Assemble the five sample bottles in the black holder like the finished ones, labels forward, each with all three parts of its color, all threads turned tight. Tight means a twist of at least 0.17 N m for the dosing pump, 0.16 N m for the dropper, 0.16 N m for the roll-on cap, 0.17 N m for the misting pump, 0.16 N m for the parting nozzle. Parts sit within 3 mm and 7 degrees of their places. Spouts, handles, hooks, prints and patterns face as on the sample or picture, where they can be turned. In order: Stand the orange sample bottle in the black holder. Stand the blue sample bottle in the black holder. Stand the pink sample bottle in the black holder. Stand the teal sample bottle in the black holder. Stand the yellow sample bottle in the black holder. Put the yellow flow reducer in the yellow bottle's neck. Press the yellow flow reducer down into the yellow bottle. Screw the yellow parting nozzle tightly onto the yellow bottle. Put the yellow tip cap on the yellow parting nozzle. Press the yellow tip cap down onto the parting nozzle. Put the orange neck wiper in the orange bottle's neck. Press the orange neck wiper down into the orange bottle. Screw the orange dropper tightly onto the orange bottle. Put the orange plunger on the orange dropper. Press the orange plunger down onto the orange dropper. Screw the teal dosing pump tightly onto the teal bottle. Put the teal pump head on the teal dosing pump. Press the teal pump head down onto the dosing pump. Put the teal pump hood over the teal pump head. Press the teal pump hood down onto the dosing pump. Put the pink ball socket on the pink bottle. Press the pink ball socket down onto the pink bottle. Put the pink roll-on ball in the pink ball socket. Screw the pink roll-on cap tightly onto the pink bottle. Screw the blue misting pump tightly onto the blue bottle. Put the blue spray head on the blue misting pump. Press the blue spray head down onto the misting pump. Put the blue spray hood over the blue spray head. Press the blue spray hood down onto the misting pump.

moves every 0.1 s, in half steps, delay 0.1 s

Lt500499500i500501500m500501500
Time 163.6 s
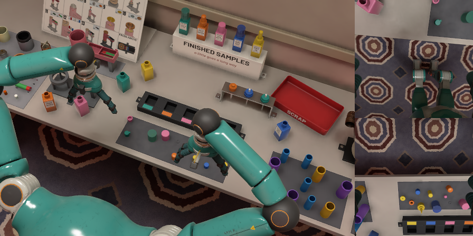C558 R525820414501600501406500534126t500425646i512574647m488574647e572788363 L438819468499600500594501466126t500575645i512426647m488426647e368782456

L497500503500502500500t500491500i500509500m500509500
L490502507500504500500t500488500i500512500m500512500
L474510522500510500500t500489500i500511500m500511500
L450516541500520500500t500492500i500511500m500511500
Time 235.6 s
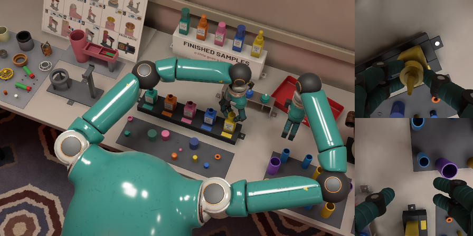C558 R602837458500600500460500408047t500467645i512531647m488531647e613802389 L555857483500600500546500411018t500517645i512481646m488482646e481804485

L499502499501616499500
L497502500500616500500t500479490i500518493m500517494
L497502500500614500500e501502501
L500502500500614500500
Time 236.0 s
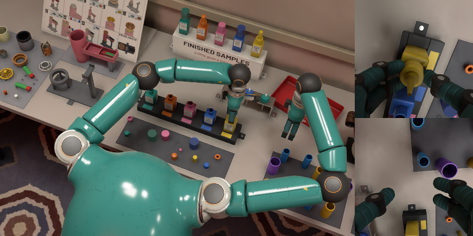C558 R602837458500600500460500408047t500467645i512531647m488531647e613802389 L555857483500600500453500412018t500517645i512481646m488482646e481806486

L500502500501612499500t500476488i500521491m500519492
L499502501500604500500
L499502501500576500500t500474487i500522491m500520491
L500502500500544500500
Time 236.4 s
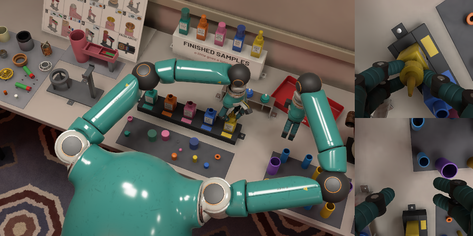C558 R602837458500600500460500408047t500467645i512531647m488531647e613802389 L555857483500600500408500460018t500517645i512481646m488483646e481807487

L500500500500520500500
hold
hold
L500500500500506500500
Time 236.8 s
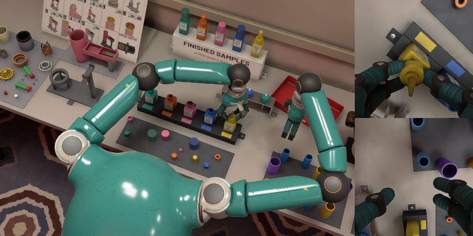C558 R602837458500600500460500408047t500467645i512531647m488531647e613802389 L555857483500600500404500473018t500517645i512481646m488483646e481808487

L500502500500516500500
L500502500500530500500
L499502501500540500500
L499502501500534500500
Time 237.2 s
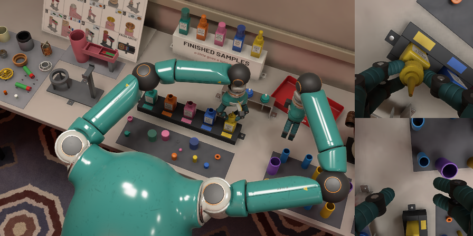C558 R602837458500600500460500408047t500467645i512531647m488531647e613802389 L555857483500600500400500493018t500517645i512481646m488483646e481808487

L499502501500520500500
Lt500472485i500524489m500522490
L500502500501502501500
hold
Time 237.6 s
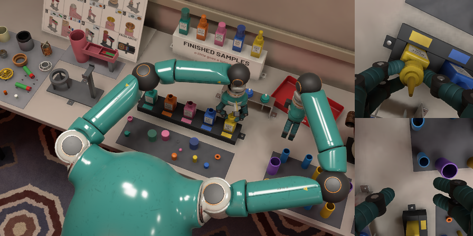C558 R602837458500600500460500408047t500467645i512531647m488531647e613802389 L555857483500600500400500502018t500517645i512481646m488483645e481808487

Lm500521491
Lt500478490i500518493m500516494
L499500501t500492497i500506498m500506498e501508501
L500498500t500501500i500499500m500499500e499510501
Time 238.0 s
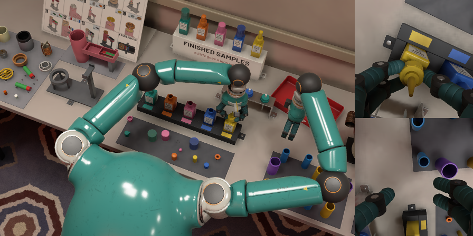C558 R602837458500600500460500408047t500467645i512531647m488531647e613802389 L555857483500600500400500502018t500517645i512481646m488483646e481809487

Lt500502500i500498500m500498500
L500500500t500503500i500497500m500498500
Lt500503500i500496500m500497500
L500500500500498500500t500506500i500495500m500495500
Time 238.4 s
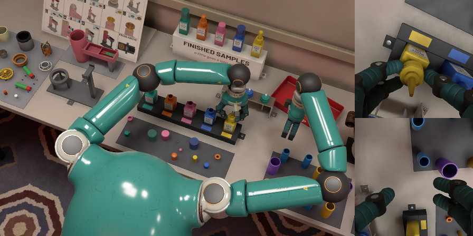C558 R602837458500600500460500408047t500467645i512531647m488531647e613802389 L555857483500600500400500502025t500521645i512478646m488479646e481810487

L500500500500486500500
L500498500500468500500i500499500
L500498500500436500500
L501500499500406500500
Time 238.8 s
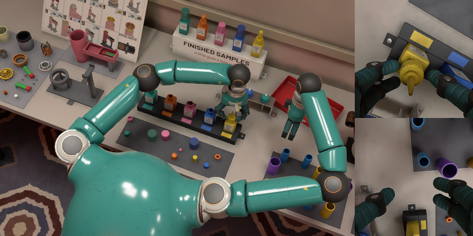C558 R602837458500600500460500408047t500467645i512531647m488531647e613802389 L555857483500600500401500485034t500526645i512474646m488475646e481809487

L500500497500390500500
L500500497500384500500
L501500499500384500500
L503500500500384500500
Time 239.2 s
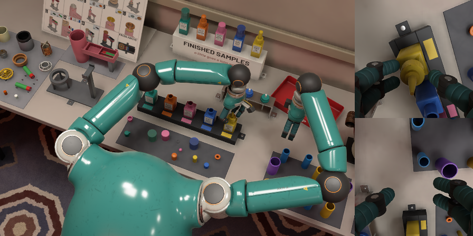C558 R602837458500600500460500408047t500467645i512531647m488531647e613802389 L555857482500600500453500412034t500526645i512475646m488475646e481808487

L503500500499382499500
L503500500499382499500
L501500501499386501500
L503500500499394501500t500497500i500503500m500503500
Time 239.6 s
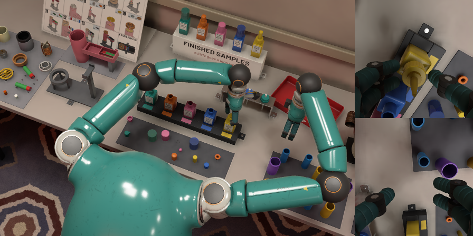C558 R602837458500600500460500408047t500467645i512531647m488531647e613802389 L555857482500600500527500404034t500526645i512475646m488475646e481807486

L501500499500420500500t500496500i500504500m500504500
L500500500500450500500
L499500501500476500500t500496500i500504500m500504500
L500500500t500496500i500504500m500504500
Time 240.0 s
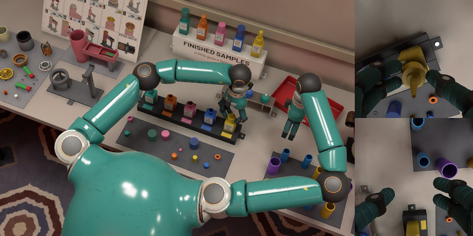C558 R602837458500600500460500408047t500467645i512531647m488531647e613802389 L555857482500600500571500430026t500522645i512479646m488479646e481806486

Lt500496500i500504500
Lt500501500i500504500m500499500
L500500500500504500500t500499500i500499500m500500501
L500500500500514500500t500488496i500508498m500509498
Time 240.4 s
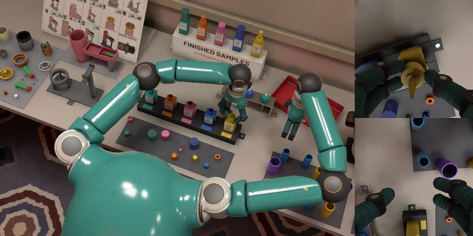C558 R602837458500600500460500408047t500467645i512531647m488531647e613802389 L556857482500600500571500430024t500522645i512482646m488480646e481806486

L500500500500530500500t500476490i500515494m500517494
L500502500500560500500t500478490i500517493m500517493
L499502499500584500500t500478490i500518493m500518493
L499502499500572500500m500519493
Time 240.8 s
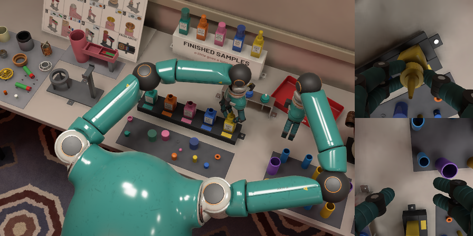C558 R602837458500600500460500408047t500467645i512531647m488531647e613802389 L556857482500600500537500407019t500518645i512483646m488482646e481807486

L499502499500546500500t500475488i500520492m500521492
L500500500500522500500t500473486i500522491m500523490
Lt500471484i500523490m500524489
Lt500471485
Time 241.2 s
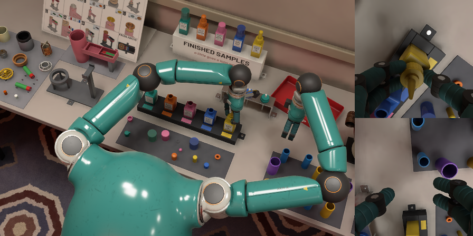C558 R602837458500600500460500408047t500467645i512531647m488531647e613802389 L555857482500600500517500401018t500518645i512483646m488482646e482808486

hold
L500500500500502500500m500524490
L500500500500508500500
L500500500500516500500
L500502500500532500500
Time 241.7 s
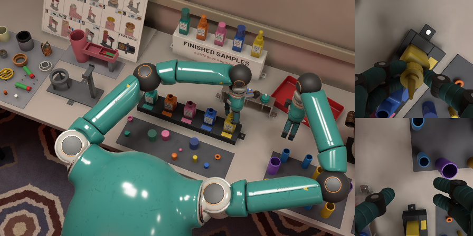C558 R602837458500600500460500408047t500467645i512531647m488531647e613802389 L555857482500600500512500401018t500518645i512483646m488482646e482808486

L500502500500544500500
L499502501500538500500
L500502500499524499500
L500502500499512499500i500525490m500521491
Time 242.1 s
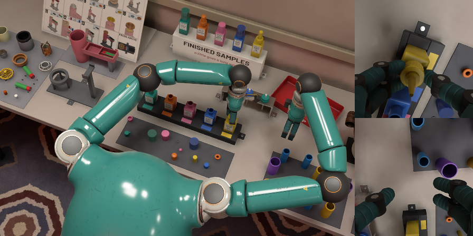C558 R602837458500600500460500408047t500467645i512531647m488531647e613802389 L555858482500600500487500401017t500518645i512482646m488484646e482808486

hold
hold
L501500499t500485494i500513495m500510496
L501498499t500501500i500501500m500501500
Lt500502500i500499500m500499500
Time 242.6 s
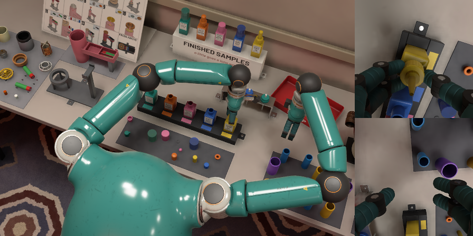C558 R602837458500600500460500408047t500467645i512531647m488531647e613802389 L555857482500600500486500401020t500520645i512481647m488483646e481808486

Lt500502500i500498500m500498500
L500500500t500502500i500496500m500496500
Lt500504500i500495500m500493500
L500490500t500505500i500495500m500493500
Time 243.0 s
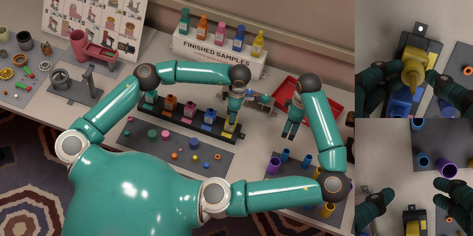C558 R602837458500600500460500408047t500467645i512531647m488531647e613802389 L555857482500600500485500401027t500522645i512477647m488480646e481808486

L500476500t500503500i500498500m500495500
L500448500i500499500
L497426497500498500500t500496500i500504500m500504500
L490426490500492500500i500505500
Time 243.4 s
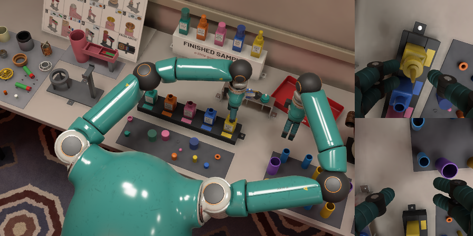C558 R602837458500600500460500408047t500467645i512531647m488531647e613802389 L555845482500600499487500401030t500524645i512477647m488477646e482803484

L478444479501482501500t500496500i500505500
L461472463501464501500e464472518
L442502445500448500500t500490497i500508498m500507498e449476534
L426536430500434500500t500497499i500503499m500502500e440482540
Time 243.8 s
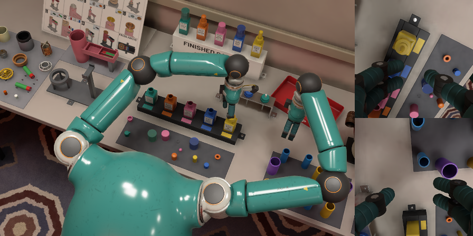C558 R602837458500600500460500408047t500467645i512531647m488531647e613802389 L547840474500600501511500401022t500520645i512481646m488480646e475796487

L417564419499424501500t500491497i500507498m500507498e444496538
L417582419499422501500t500505502i500497501m500498501e454502531
L422590423499426501500t500505502
L435588435497440500500
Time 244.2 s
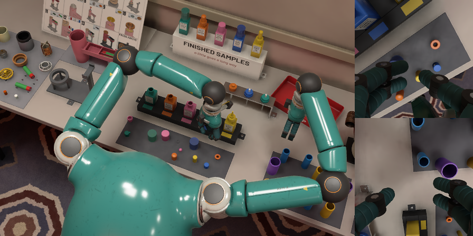C558 R602837458500600500460500408047t500467645i512531647m488531647e613802389 L528859455500600501566500425020t500519645i512482646m488482646e465796494

L451582453497454500500m500498501
L471556472499472501500
L487532485499486501500
L497514494
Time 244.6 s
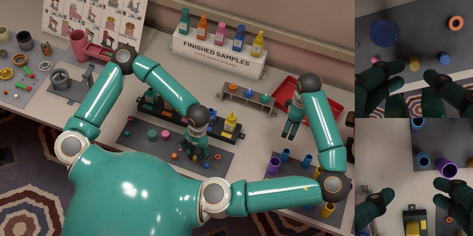C558 R602837458500600500460500408047t500467645i512532647m488531647e613802389 L522870450500600500578500438022t500520645i512481646m488480647e465799496

L499504499
hold
hold
L500506500
L501514499
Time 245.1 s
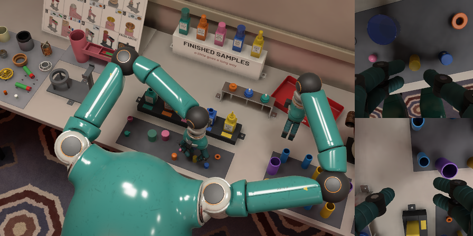C558 R602837458500600500460500408047t500467645i512531647m488531647e613802389 L522871450500600500578500438022t500521645i512481646m488480647e465800496

L500522497
L499524499t500496500i500504500m500504500
L500520500t500495500i500505500m500505500
L500512500t500495500m500505500
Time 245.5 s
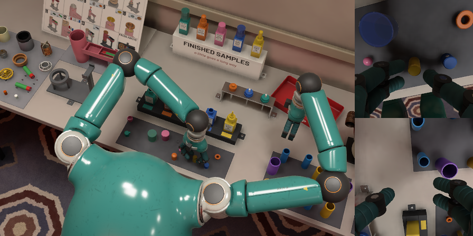C558 R602837458500600500460500408047t500467645i512531647m488531647e613802389 L522875449500600500578500438017t500518645i512484647m488483647e466802496

Lt500498500i500501500m500502500
Lt500497499i500502499m500503499
Lt500499500i500501500m500501500
Lt500497499i500502499m500503499
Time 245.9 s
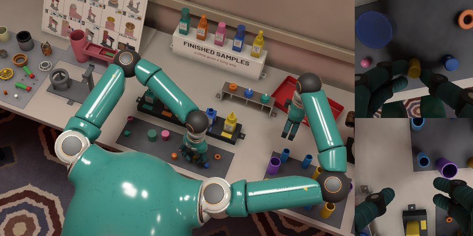C558 R602837458500600500460500408047t500467645i512531647m488531647e613802389 L522875449500600500578500438012t500515645i512486646m488486646e466803496

hold
Li500503499
L501498501
L503490503500496500500
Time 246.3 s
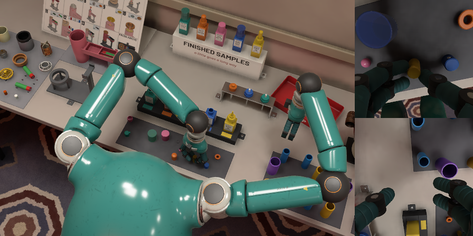C558 R602837458500600500460500408047t500467645i512531647m488531647e613802389 L522875449500600500578500438010t500514645i512486646m488488646e466803496

L507478507500492500500
L520452519500480500500
L535428530500464500500
L552414547501446501500e506452476
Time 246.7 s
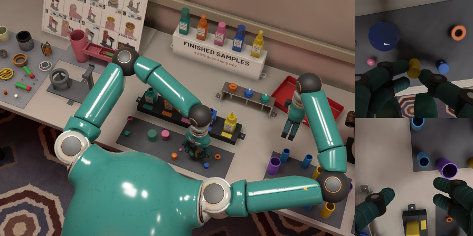C558 R602837458500600500460500408047t500467645i512531647m488531647e613802389 L528863455500600500589500455010t500514645i512486646m488488646e465798495

L567408560501432501500e515454470
L575406569500424500500e524458463
L575408572500422500500
L574422570501424501500
